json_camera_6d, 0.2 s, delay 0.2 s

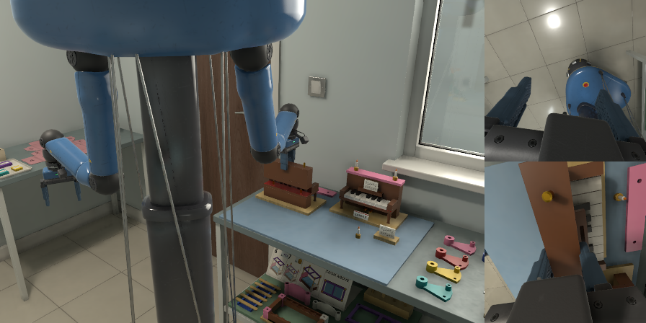R 188 15 1728, 1 93 36, 64 -28 72, 40. L -643 135 1496, 1 93 36, 92 -15 36, 94. Base. Camera 1563, -1 -93 -37
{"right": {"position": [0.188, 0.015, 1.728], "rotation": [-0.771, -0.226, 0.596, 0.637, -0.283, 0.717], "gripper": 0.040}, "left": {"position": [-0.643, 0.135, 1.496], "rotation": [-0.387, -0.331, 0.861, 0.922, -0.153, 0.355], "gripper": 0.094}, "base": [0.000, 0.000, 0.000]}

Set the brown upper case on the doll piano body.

{"right": {"position": [0.188, 0.017, 1.729], "rotation": [-0.772, -0.221, 0.596, 0.635, -0.290, 0.716], "gripper": 0.030}, "left": {"position": [-0.643, 0.135, 1.495], "rotation": [-0.387, -0.331, 0.861, 0.922, -0.153, 0.355], "gripper": 0.094}, "base": [0.000, 0.000, 0.000]}
